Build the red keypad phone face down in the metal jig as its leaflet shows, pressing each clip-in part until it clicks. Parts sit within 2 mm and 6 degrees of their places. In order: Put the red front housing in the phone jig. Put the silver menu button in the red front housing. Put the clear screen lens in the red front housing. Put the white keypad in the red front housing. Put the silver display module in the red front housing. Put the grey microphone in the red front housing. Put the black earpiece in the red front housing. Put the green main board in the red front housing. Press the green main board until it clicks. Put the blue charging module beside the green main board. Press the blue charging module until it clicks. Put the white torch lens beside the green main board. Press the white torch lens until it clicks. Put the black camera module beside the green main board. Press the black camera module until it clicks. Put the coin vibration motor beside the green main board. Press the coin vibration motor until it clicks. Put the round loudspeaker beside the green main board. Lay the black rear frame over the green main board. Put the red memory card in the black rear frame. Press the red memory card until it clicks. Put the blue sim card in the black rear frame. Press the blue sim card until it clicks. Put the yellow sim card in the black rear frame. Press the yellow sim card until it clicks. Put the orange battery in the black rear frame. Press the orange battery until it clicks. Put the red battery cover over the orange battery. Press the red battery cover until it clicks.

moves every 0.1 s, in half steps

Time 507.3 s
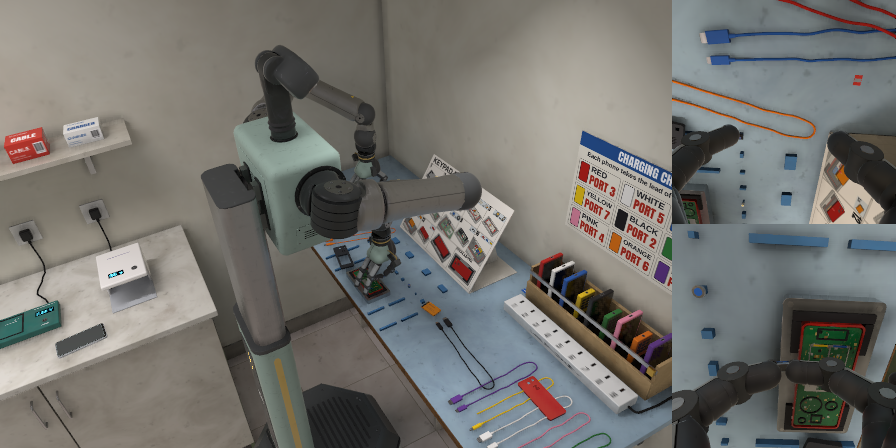C536 R508794568500600501415500448003t500489629i523586640m500509631r477587640e560689527 L504770657500600500590500543064t500541640i523399630m500460641r477397629e444662681

R446524448500522500500
R467524469499514502500
R486510488
R496502495
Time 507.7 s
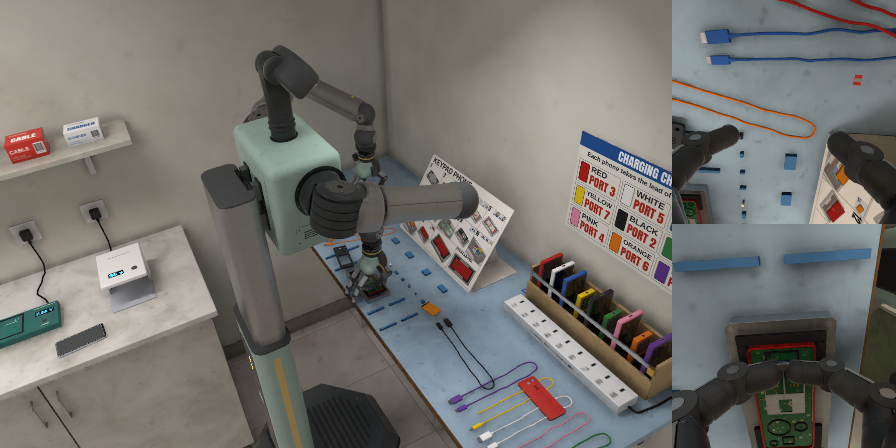C536 R502798563500600500410500456003t500489629i523586640m500509631r477587640e558695526 L505770657500600500590500543064t500541640i523399630m500460641r477397629e444662681

hold
hold
R499504497
R502508496
R502508496
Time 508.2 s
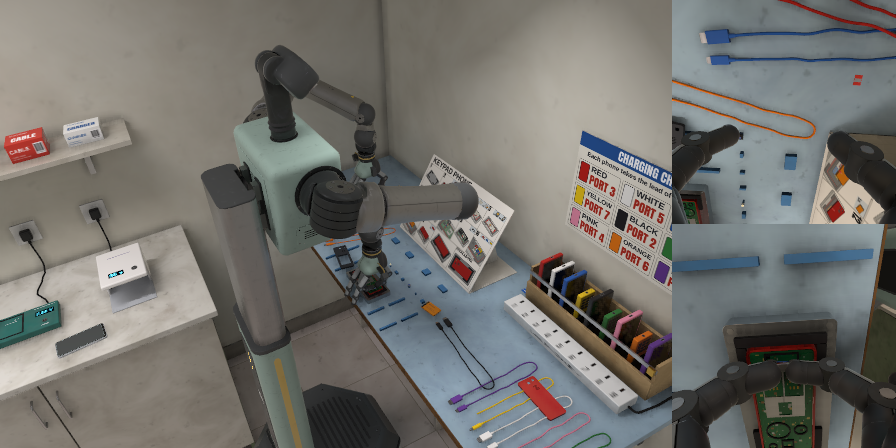C536 R502799563500600500411500455003t500489629i523586640m500509631r477587640e558696526 L505770657500600500590500543064t500541640i523399630m500460641r477397629e444662681

R499508497
hold
hold
hold
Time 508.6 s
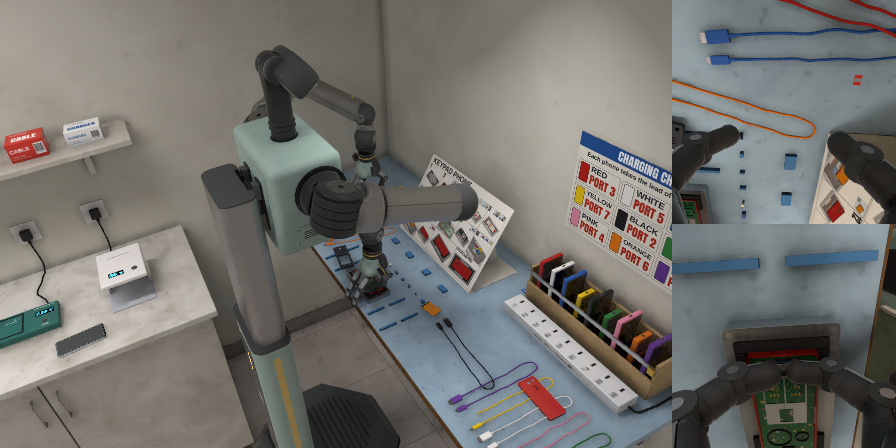C536 R502800563500600500411500455003t500489629i523586640m500509631r477587640e558696526 L505770657500600500590500543064t500541640i523399630m500460641r477397629e444662681

Rt500501499m500498499
Rt500500499m500499500
Rt500499500m500501500
Rt500499500
Rt500498500m500502500
Rt500496500i500507496m500505500r500507496
Rt500497500i500512493m500504500r500511492
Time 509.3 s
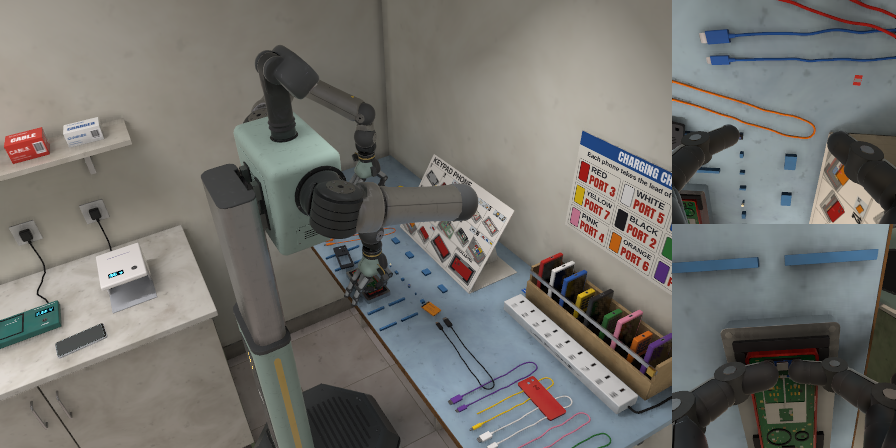C536 R502800563500600500411500455008t500486629i523589639m500512631r477591638e558696526 L505770657500600500590500543064t500541640i523399630m500460641r477397629e444662681

Ri500513492r500512491
Ri500509493r500509493
Ri500505496r500506495
R499496497t500504500i500503497m500496500r500503497
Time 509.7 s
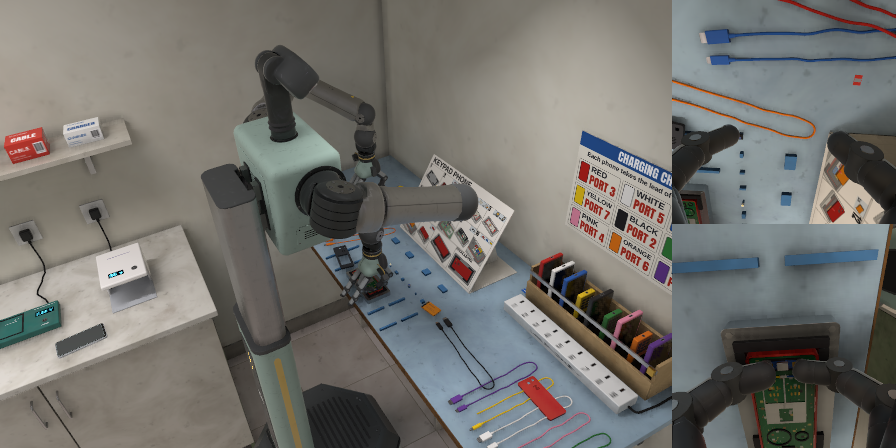C536 R502800563500600500411500455011t500485629i523599632m500514631r477602630e558696526 L505770657500600500590500543064t500541640i523399630m500460641r477397629e444662681

R499488497t500504498i500503497m500495497
R496482495501502498500t500501500i500503497m500499500r500502498
R495478493501504498500t500501500m500498499
R494482494t500504498i500502499m500492496r500502498
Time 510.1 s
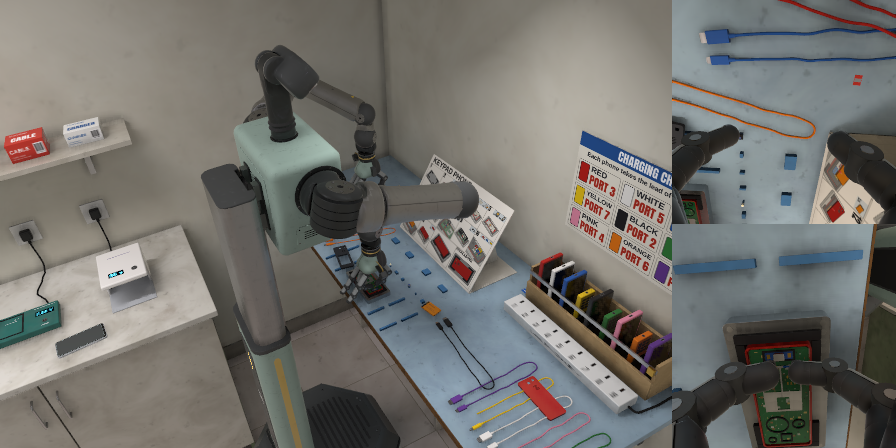C536 R502796562500600501410500457005t500488628i523599633m500511630r477599632e558695526 L505770657500600500590500543064t500541640i523399630m500460641r477397629e444662681

R497492496t500500501i500504496m500500501r500504497
Rt500501500i500503497m500499500
R499498497i500503497m500503503r500503498
Rt500500501r500504496
